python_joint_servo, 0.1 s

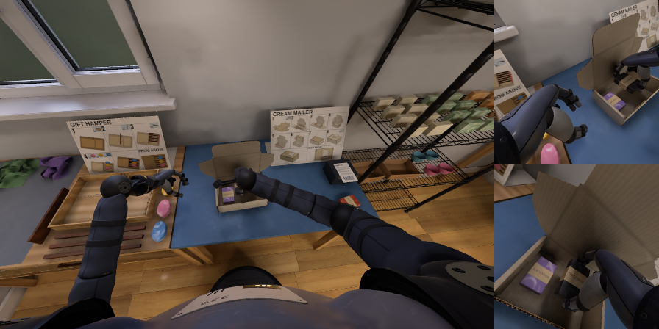R joints 35 17 -65 93 7 -74 61, 518 -10 100, -1 0 -100, 100 8 -1, 76, tips 15 3 125, 23 94 126, 6 94 125, -10 42 56, -22 42 51. L joints 1 24 3 112 49 -75 6, 473 222 179, -8 -42 -91, -98 19 0, 36, tips 15 -21 124, 23 -72 125, 6 -72 125, -10 -40 66, -21 -39 59. Torso joints 810. Base. Head -5 52. Camera 125 -6 754, 61 -5 -79, -9 -100 0
right.servo_j([0.607, 0.291, -1.139, 1.621, 0.115, -1.300, 1.068])
right.gripper.move(0.076)
right.move_thumb(0.015, 0.003, 0.125)
right.move_index(0.023, 0.094, 0.126)
right.move_middle(0.006, 0.094, 0.125)
right.move_ring(-0.010, 0.042, 0.056)
right.move_little(-0.022, 0.042, 0.051)
left.servo_j([0.017, 0.412, 0.059, 1.952, 0.856, -1.310, 0.097])
left.gripper.move(0.036)
left.move_thumb(0.015, -0.021, 0.124)
left.move_index(0.023, -0.072, 0.125)
left.move_middle(0.006, -0.072, 0.125)
left.move_ring(-0.010, -0.040, 0.066)
left.move_little(-0.021, -0.039, 0.059)
torso.move(0.810)
base.move(0.000, 0.000, 0.000)
head.move(-0.088, 0.909)

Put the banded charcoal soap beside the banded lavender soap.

right.servo_j([0.573, 0.276, -1.154, 1.541, 0.066, -1.217, 1.087])
right.gripper.move(0.061)
right.move_thumb(0.017, 0.030, 0.123)
right.move_index(0.023, 0.081, 0.127)
right.move_middle(0.006, 0.080, 0.124)
right.move_ring(-0.011, 0.042, 0.057)
left.gripper.move(0.037)
left.move_index(0.023, -0.071, 0.125)
left.move_little(-0.021, -0.039, 0.060)
